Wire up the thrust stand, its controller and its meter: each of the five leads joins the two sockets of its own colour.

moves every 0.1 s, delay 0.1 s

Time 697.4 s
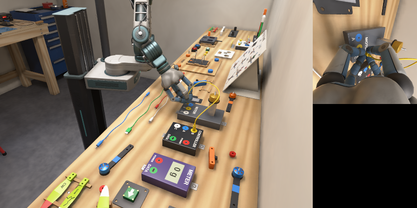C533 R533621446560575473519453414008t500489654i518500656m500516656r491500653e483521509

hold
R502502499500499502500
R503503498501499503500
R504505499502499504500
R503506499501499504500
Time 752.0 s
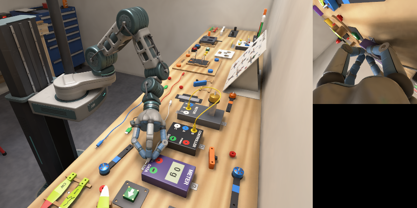C533 R493628370496548412600507500012t500487656i520500657m500517657r488500655e476540457

Rt500505498i488500494m500489494r507500496
Rt500506497i486500493m500487493r509500495
hold
Rt500498501i495500498m500496498r498500501
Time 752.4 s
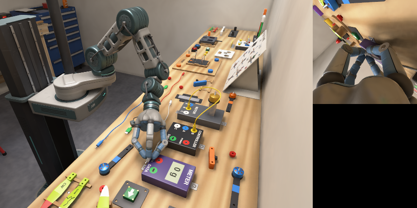C533 R493628370496548412600507500009t500489655i519500657m500516656r490500654e476540457

Ri496500499m500498499r497500502
hold
hold
Rt500503499i491500496m500492497r504500498
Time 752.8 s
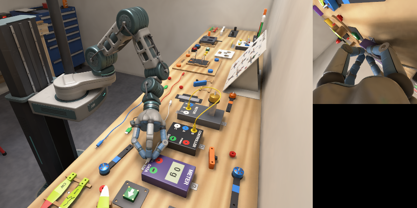C533 R493628370496548412600507500012t500487656i520500657m500518657r488500655e476540457

Rt500506497i486500493m500487494r509500495
hold
Rt500502499i490500495m500491496r503500498
Rt500497501i496500498m500498499r497500501
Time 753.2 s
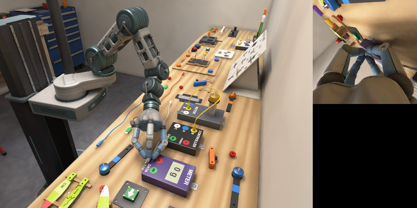C533 R493628370496548412600507500008t500489655i519500657m500516657r491500654e476540457

hold
Rt500498501
Rt500501500i493500498m500494498r501500500
Rt500505498i488500495m500489495r506500497
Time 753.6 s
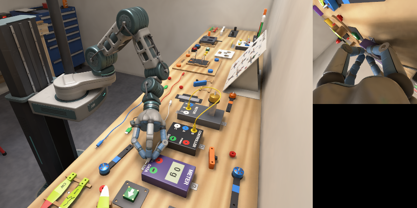C533 R493628370496548412600507500013t500486656i520500657m500518657r488500655e476540457

Rt500506497i486500494m500487494r509500496
Ri486500493
Rt500498501i495500498m500496498r498500501
Ri496500498m500498498r496500501
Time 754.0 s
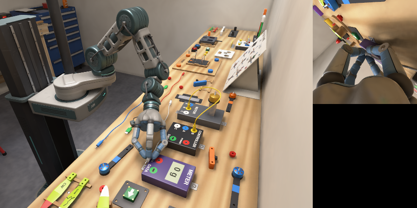C533 R493628370496548412600507500009t500489655i519500657m500516657r491500654e476540457

Rm500497499r497500501
Rt500501500i494500497m500494498r501500500
Rt500504498i488500495m500489495r507500497
Rt500506496i486500493m500487493r509500495
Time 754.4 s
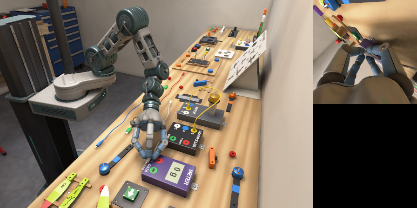C533 R493628370496548412600507500011t500487656i519500657m500517657r488500655e476540457

Rt500505497r507500496
Rt500498501i495500498m500497498r498500501
Ri496500498m500498499r496500502
Rt500497501
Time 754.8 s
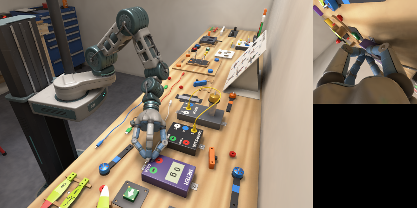C533 R493628370496548412600507500010t500487655i519500657m500517657r490500654e476540457

Rt500501500i494500497m500494498r501500500
Rt500505498i488500495m500489495r506500497
Rt500506497i486500493m500487494r509500495
Rt500505497
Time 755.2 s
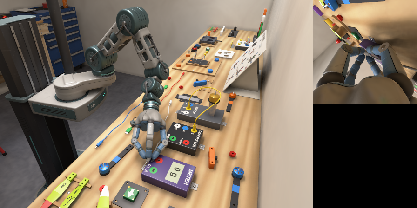C533 R493628370496548412600507500010t500487656i519500657m500517657r489500655e476540457

Rt500498501i495500498m500497499r498500501
Rt500499501i494500498m500496498r499500501
Rt500502499i489500495m500490495r504500498
Rt500505497i486500493m500487493r507500496
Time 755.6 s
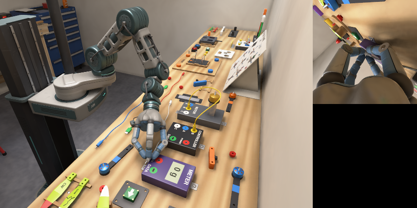C533 R493628370496548412600507500011t500487656i519500657m500517657r489500655e476540457

hold
Rm500488494
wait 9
R499497500
R497494501
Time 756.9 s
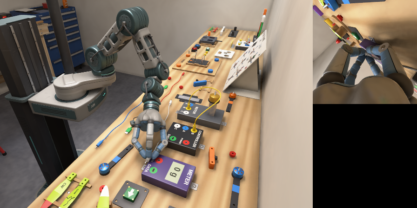C533 R493628370496548412600507500008t500489655i519500657m500516656r491500654e476540457

R496488503501500498500
R496482505503500494500
R500476510508500486500
R506473515514501478500
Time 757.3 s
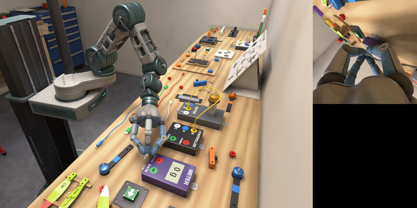C533 R492622372500551414600500500008t500489655i519500657m500516656r491500654e467531461

R512475521518502473500
R517481527521502471500
R520488531524503471500
R520493532526504473500
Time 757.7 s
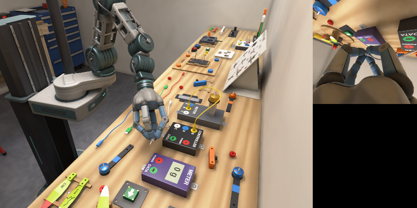C533 R497613381518566427594467493008t500489655i519500657m500516656r491500654e452522468

R521497532528504475500
R521499532529505477500
R521501532531506479500
R521503532532506481500
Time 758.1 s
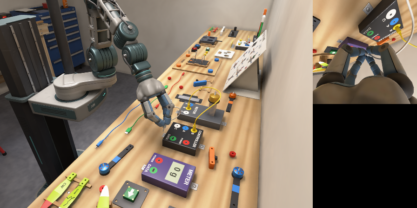C533 R508612398544579458572441464008t500489655i519500657m500516656r491500654e442518470

R520507531532506483500
R518512528531507486500
R514516520525505490500
R509517512517503493500e510508473
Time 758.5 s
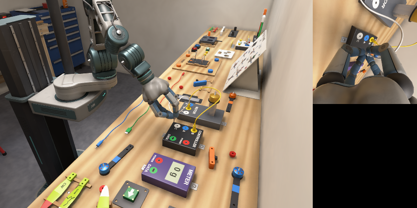C533 R515615410558580485555448435008t500489655i519500657m500516656r491500654e444519464

R504514506510501496500
R501509503
R500505500
hold
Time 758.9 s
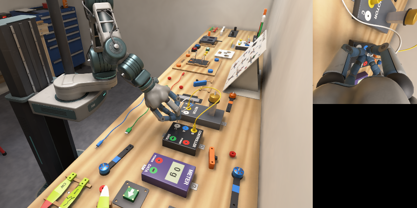C533 R518620414563577496550456426008t500489655i519500657m500516656r491500654e446521456

hold
hold
hold
hold
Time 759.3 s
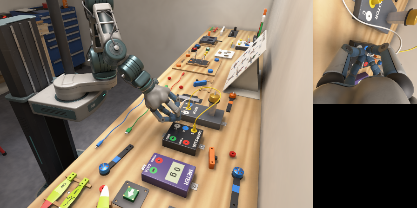C533 R518621414563577497550456426008t500489655i519500657m500516656r491500654e447521455

hold
hold
hold
hold
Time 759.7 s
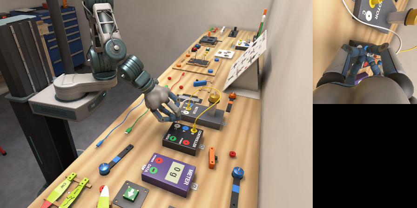C533 R518621414563577497550456426008t500489655i519500657m500516656r491500654e447521455

R500501499498499500500
R500503498496497500500
R500505499495496499500
R500507499496496499500
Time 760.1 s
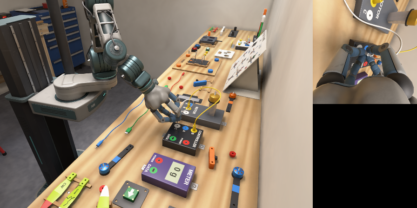C533 R518621413563577496552454428008t500489655i519500657m500516656r491500654e447521455

R500506499
R500505500499499500500
R500503500
R500502500
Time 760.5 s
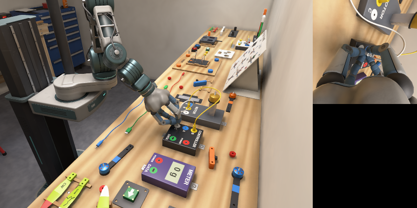C533 R518624413564576495554450432008t500489655i519500657m500516656r491500654e448522453

R500502500
hold
hold
hold
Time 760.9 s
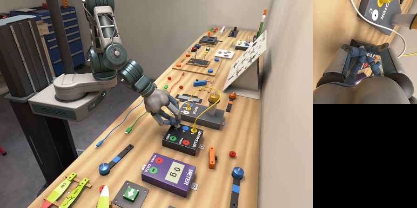C533 R518624413564576495554450432008t500489655i519500657m500516656r491500654e448522453

Rt500511493i476500485m500477486r516500489
Rt500521486i462500472m500464473r530500476
Rt500525482i456500464m500458465r535500469
Rt500524482m500459465
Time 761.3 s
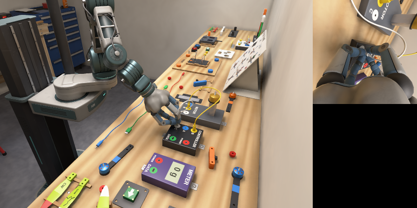C533 R518625413564576495554450432005t500490654i518500656m500514656r493500653e448522453

R500502500
R500504500
R500506500
R500509500
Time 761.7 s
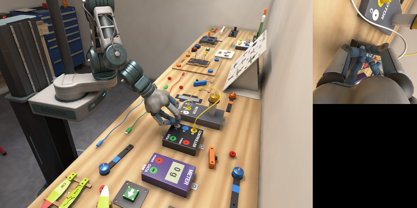C533 R518625413564576495554450432004t500490653i517500656m500514655r493500652e448522452

R500510500
R500511500
R500511500
R500507500
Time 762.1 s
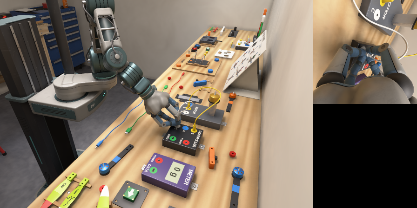C533 R519627413565576495554449432004t500490653i517500656m500514656r493500652e449523450

R499503500
R499501500
R499500500
hold
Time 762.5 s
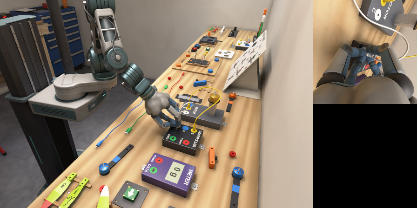C533 R519627413564576495554450432005t500490653i517500656m500514656r493500652e449523450

hold
Rt500513492i475500485m500477485r518500487
Rt500501500i501500500m500501500r501500500
Rt500498500i502500500m500502500r498500500
R499500500t500496500i504500500m500504500r496500500
Rm500502499
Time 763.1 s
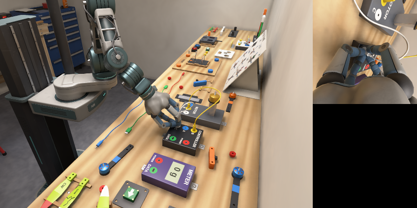C533 R518627413564577495554450432009t500488654i520500657m500517656r491500653e449523450

hold
hold
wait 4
R500498500
R499496500
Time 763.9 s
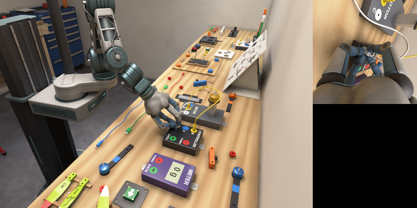C533 R518627413564577495554450432014t500486654i522500657m500519656r489500652e449523450

R498494500i498500500
R495491500
R492488500t500497501i499500500m500501501r496500502
R490482501t500495502i501500500m500503501r492500503
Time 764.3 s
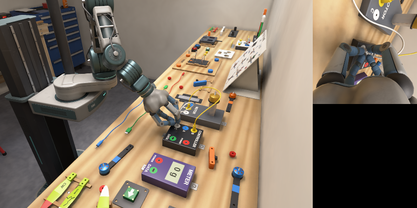C533 R517624413564577495554450432014t500486654i521500657m500519656r488500653e447522453

R488475502501500500500t500494503m500503502r491500504
R485472506507504502500t500492502i505500500m500506501r489500503
R483474512517510504500t500493502i504500501
R484479520527517507500r494500501
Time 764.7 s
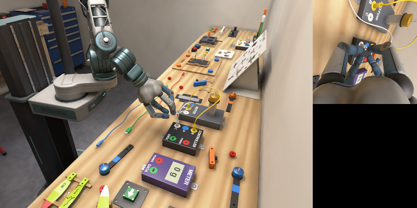C533 R511613415563578498551456426026t500478656i523500657m500523657r478500656e442519461

R485485527535522510500r497500501
R489491532538525514500i501500500
R495496534538526518500
R501501536537527521500
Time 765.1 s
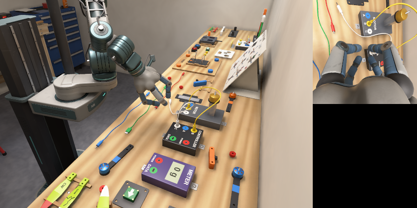C533 R505607428552583519524507403032t500475657i526500658m500525657r474500657e440518465

R506504536535527523500
R510508536533526525500
R511512534531526528500
R512517531528526531500
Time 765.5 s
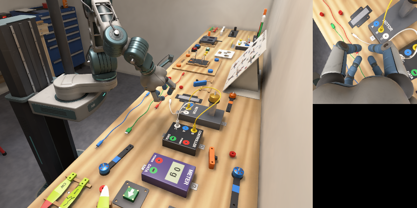C533 R508611446532582548468557424032t500475657i526500657m500525657r474500657e448521454

R513521527526526533500
R512522522521522530500
R509518515515516523500
R505511509509510514500
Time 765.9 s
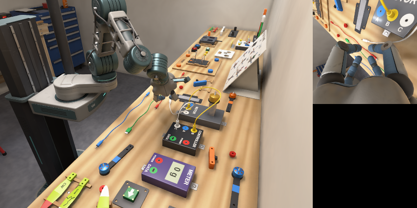C533 R512618456516575564427553456032t500475657i526500657m500525657r474500657e458526443

R502504503504505506500
hold
hold
hold
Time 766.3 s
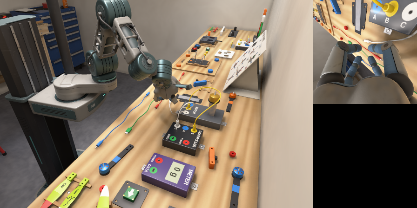C533 R513620457514573567420548464032t500475657i526500657m500525657r474500657e463530438

hold
R501505505t500501500i499500500r501500500
R503510512499499500500t500504499i494500498m500495498r506500498
R506516519499498500500t500501500i499500500m500501500r501500500
R508521524499497499500t500503499i495500498m500496499r505500498
